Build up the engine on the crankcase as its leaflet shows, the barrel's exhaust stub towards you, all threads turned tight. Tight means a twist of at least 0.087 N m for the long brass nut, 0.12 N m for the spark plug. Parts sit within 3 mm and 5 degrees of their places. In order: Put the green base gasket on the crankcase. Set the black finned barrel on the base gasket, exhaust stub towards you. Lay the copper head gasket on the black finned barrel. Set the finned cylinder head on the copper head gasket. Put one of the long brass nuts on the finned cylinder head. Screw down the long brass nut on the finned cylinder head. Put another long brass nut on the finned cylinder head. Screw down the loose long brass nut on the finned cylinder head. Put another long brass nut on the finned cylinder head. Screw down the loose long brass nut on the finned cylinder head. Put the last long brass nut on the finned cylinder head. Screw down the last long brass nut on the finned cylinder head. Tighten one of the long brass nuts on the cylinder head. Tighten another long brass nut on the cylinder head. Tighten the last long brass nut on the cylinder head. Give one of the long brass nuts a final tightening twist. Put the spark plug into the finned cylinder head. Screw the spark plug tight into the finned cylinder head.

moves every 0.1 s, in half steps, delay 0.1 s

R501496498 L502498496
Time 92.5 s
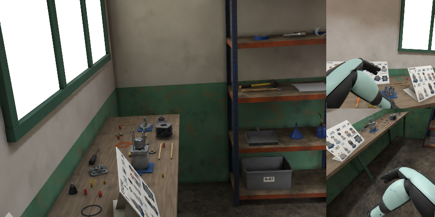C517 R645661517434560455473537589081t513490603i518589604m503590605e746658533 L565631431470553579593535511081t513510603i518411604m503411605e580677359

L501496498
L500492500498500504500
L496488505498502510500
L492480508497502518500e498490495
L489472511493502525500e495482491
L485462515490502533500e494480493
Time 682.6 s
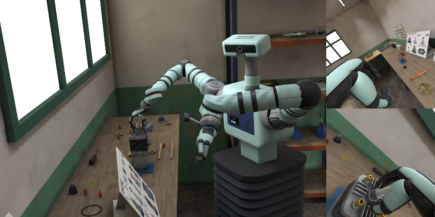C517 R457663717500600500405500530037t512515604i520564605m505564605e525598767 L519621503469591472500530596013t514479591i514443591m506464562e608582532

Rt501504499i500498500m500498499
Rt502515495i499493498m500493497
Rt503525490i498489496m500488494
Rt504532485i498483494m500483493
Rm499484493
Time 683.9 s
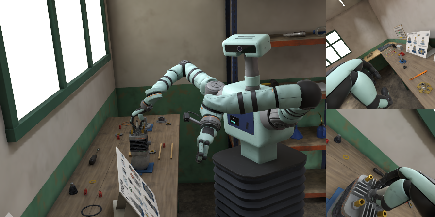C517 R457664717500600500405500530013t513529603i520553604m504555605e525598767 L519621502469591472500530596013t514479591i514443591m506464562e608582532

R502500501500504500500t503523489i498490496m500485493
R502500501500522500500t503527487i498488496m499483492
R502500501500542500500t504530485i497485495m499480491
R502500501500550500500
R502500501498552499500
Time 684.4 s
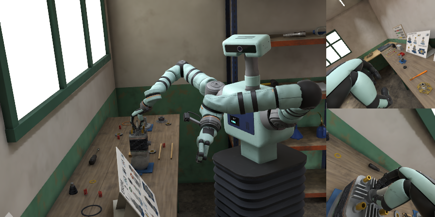C517 R456663717499600500413499549012t511529603i520552604m508556605e521598765 L519621502469591472500530596013t514479591i514443591m506464562e608582532

R504500502498554499500t508529486i498488496
R506500502500550500500t510527487i498490496m494482492e462496471
R507500503500530500500t512524489i498493497
R507500503501512498500t514521491i498495498m495483493
Rt516520492i499497498m497483493
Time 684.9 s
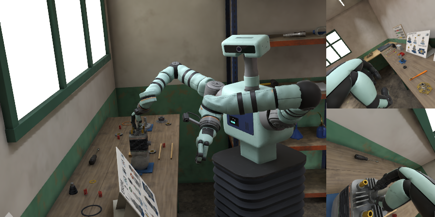C517 R456664716499600500436500577011t505530602i520549604m507558606e512598759 L519621502469591472500529596013t514479591i514443591m506464562e608582532

Ri499497499
Rt512515495i499497499m497487495
R509500504500498500500t504505499i499499500m499495499
R511498505500494500500t499500500i499500500m501500500
R509498504501492498500t499499500i500501500m501500500
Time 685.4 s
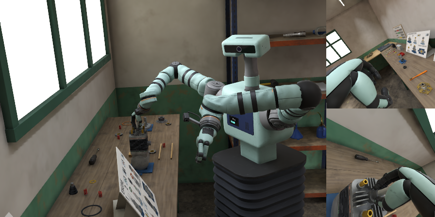C517 R456664716499600500434499575014t506529602i521551604m507560606e512598759 L519621502469591472500530596013t514479591i514443591m506464562e608582532

R508498506499492497500t499498500i499501500m500501500
R508496506498492499500t500497500i499502500m500501500
R507498505500494500500t501492500i500505500m499504499
R507498505500510500500t504488501i499512500m499508499
R507498505500526500500t508500502i499500501m497498499
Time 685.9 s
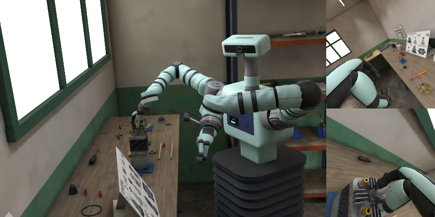C517 R456663716500600500429500571022t505524603i521554604m508563606e514598760 L519621502469591472500530596013t514479591i514443591m506464562e608582532

R504498506500522500500t507505501i498499501m498494499
Rt506519496i498488498m498487497
Rt505528489i498484495m499484495
R503498499t505531484i498481492m499484493
Rt504523490i498485495m500490497
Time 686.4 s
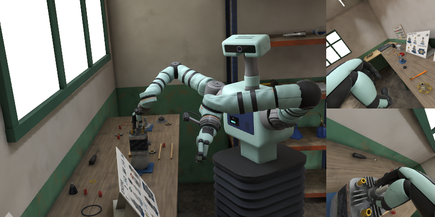C517 R457664717500600500438500579014t511529603i521555605m505556604e512598758 L519621503469591472500530596013t514479591i514443591m506464562e608582532

Rt504519492m500492497
Ri497486496
Rt505523490i497484495m500490497
R503498499t504519492i498486495m500492497
Rt505521491i498485495m500491497
Rt505523490i497484494m500490496
Rt505524489i497483494m500489496
R503500499t505525489i497482494m500488496
R503500499500504500500t506528487i497480493m500486495
R501500498500522500500t506530485i496479492m500485494
R501500498498540499500t507530484
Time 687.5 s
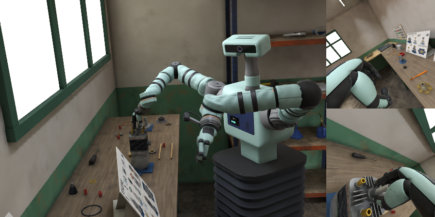C517 R457664717499600500441499581013t511529603i521555606m505555604e512598758 L519621503469591472500530596013t514479591i514443591m506464562e608582532

R502500496498550499500t508529485i497480492m500486494
R503500497500552500500t510527486i498481493
R504500500500552500500
R503500497500548500500t513525488i495485494m498486494
R503500497501532498500t514523490i495486495
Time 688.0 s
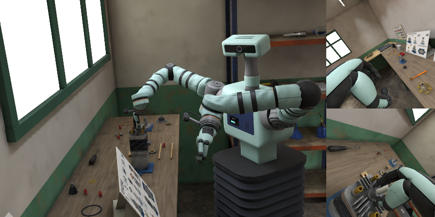C517 R456664717499600500483500599011t505530602i523552605m507557605e504599751 L519621503469591472500530595013t514479591i514443591m506464562e608582532

Rt515522490i495488495m498486494
Rt511521491
Ri497489496
R512498498500500500500t508517493i498491497m499489496
R510498498500496500500t502506498i499497499m499496499
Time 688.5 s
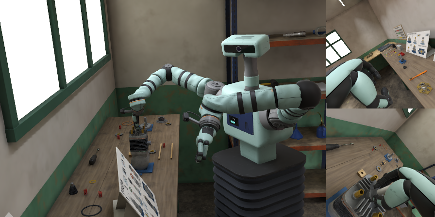C517 R456664717500600500492500600012t511530603i521552605m506558604e502599749 L519621503469591472500530595013t514479591i514443591m506464562e608582532

R509498499500492500500t499500500i499500500m499500500
R509496499500492500500t499499500i500501500m500501500
R509496499498492499500t499498500i499501500m500502500
R508496501498490499500t500498500i499501500m500502500
R508496501500484500500t500492500i499505500m500505500
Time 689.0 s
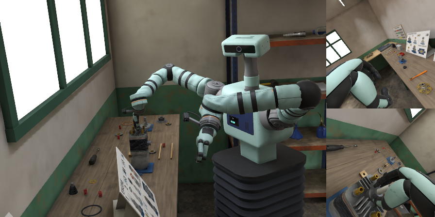C517 R456664717500600500484500599017t510528603i522555605m506561605e503599750 L519621503469591472500530596013t514479591i514443591m506464562e608582532

R506496501500460500500t501488501i499510499m500508500
R506496502500434500500t502489501i498510499m500506500
R506496502500424500500t502492501i498508499m499502500
R504496502500422500500i499502500m499498500
R502498501500420500500m499497500
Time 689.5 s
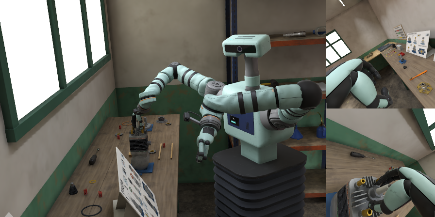C517 R457663717500600500437500577037t512517604i520566605m506567605e511599757 L520621503469591472500530596013t514479591i514443591m506464562e608582532

R502498501498426499500t500497500i500498500
R504496502498456499500i500498500
R504496502499486502500
R502498501499498502500
Rt500503500i500499500m500498500
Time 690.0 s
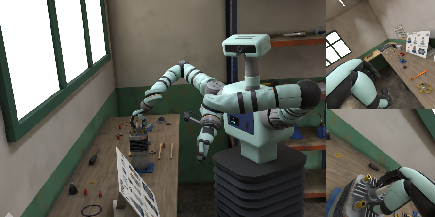C517 R457663717500600500410500544038t512514604i520564605m505565605e521598765 L519621503469591472500530596013t514479591i514443591m506464562e608582532

Rt500508500i500493500m500492500
Rt500512500i500490500m500489500
Rt500508500i500492500m500492500
Rt501507499i500499500m500498499
Rt502516494i499494498m500493496
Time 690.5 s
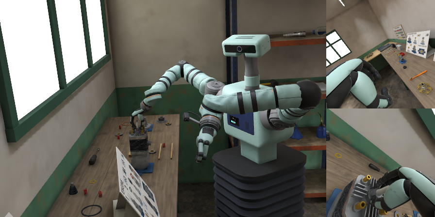C517 R457663717500600500410500544021t513524604i520557605m505558606e522598765 L519621503469591472500530596013t514479591i514443591m506464562e608582532

Rt503527488i498488496m500487494
Rt503526486i498486495m499485493
Rt503527486i498483494m499482492
hold
R504496502t504526487m500481492
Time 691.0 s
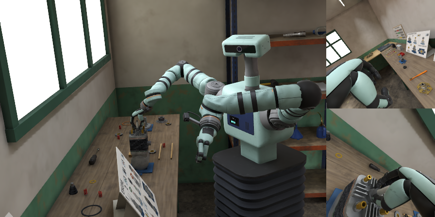C517 R457664717500600500410500543013t512530602i520554604m505557604e522598765 L519621503469591472500530596013t514479591i514443591m506464562e608582532

Ri498486495
R504498502
hold
Rt504526487i497488496m498482493
hold
R504498500500504500500
R504500502500522500500t505527486i498487495m500481492
R504500502500542500500
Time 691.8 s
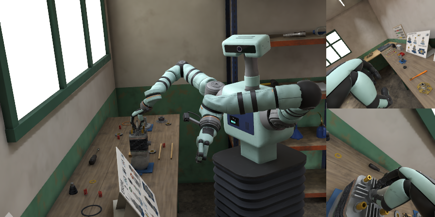C517 R457664717499600500411499546013t512530602i519553604m504557605e521598765 L519621502469591472500530596013t514479591i514443591m506464562e608582532

R504500502501552498500t506529485i498485494m500479490
R504500502499552497500
R506500502498554499500e461496468
R507500503500550500500t512529486i497488496m495477490
R510498502500532500500
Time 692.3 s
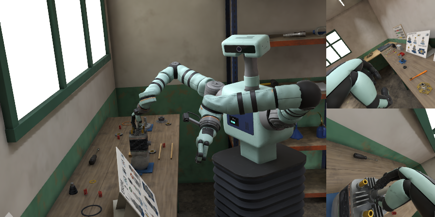C517 R456664717500600500442500581011t505530602i521550604m510558605e512598758 L519621502469591472500530596013t514479591i514443591m506464562e608582532

Rt516527487i497491497
R511500505t517525488i497492497m494479491
Rt518522490i498493498m494480492
Rt513517494i498496499m495483494
R509498504501498498500t505506499i499498500m500494499
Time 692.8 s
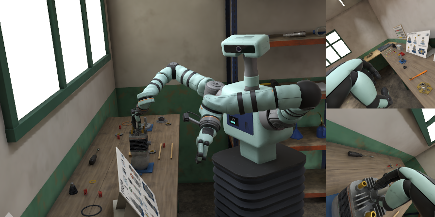C517 R456664716499600500448500586012t506531602i521550604m506559606e509598756 L519621502469591472500530596013t514479591i514443591m506464562e608582532

R507498503501494498500t498499500i499500500m504500500
R509498504500492500500t499499500i499501500m503500500
R508496506500492500500t499498499i499501499m502500499
R507496505499492497500t500497500i499502499m501500499
R507498503498494499500t501492500i500505499m501504498
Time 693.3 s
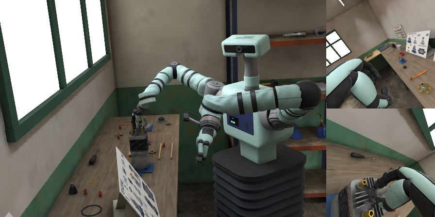C517 R456663717500600500442499581016t504529602i522553605m510562606e511598757 L519621502469591472500530596013t514479591i514443591m506464562e608582532

R507498505500510500500t504487502i499512501m499508499
R507496505500524500500t506488502i498513501m497508499
R502496501500518500500t506492502i497510501m496502500
Rt505496501i498502500m497497500
Rm498495500
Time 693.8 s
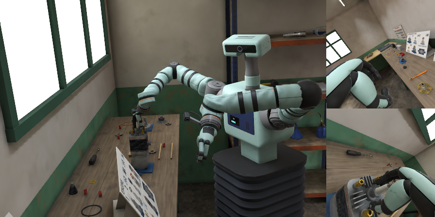C517 R457663717500600500450500586039t510516604i520567605m507569605e510598756 L519621503469591472500530595013t514479591i514443591m506464562e608582532

Rt502504500i500497500m499498500
Rt501507500i500493500m499494500
Rt501510500i500488500m500489500
Rt500504500i500489500m500488500
R502498501t500503500i500495500m500495500
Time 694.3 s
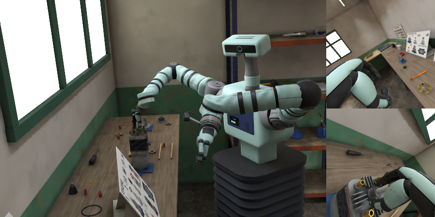C517 R457663717500600500450500586023t513523604i520558606m506559605e509598756 L519621503469591472500530596013t514479591i514443591m506464562e608582532

Rt500499500i500498500
R503498497t501508498i499495498m499496498
Rt502520493i499489496m499490496
Rt504531485i498483493m499484492
Rt503530485i497482493m499483492
